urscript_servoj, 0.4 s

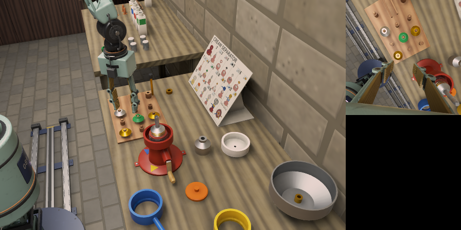R joints -12 32 134 -4 15 -40, 563 106 187, 1 -1 -100, 82 -58 1, 72. Torso joints 161. Camera 487 -977 974, 20 76 -62, 96 -28 -4
servoj([-0.2060, 0.5538, 2.3311, -0.0612, 0.2551, -0.6898])
rq_move(151)
set_torso([0.161])

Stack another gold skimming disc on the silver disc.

servoj([-0.2531, 0.7093, 2.3685, -0.0011, 0.0635, -0.7016])
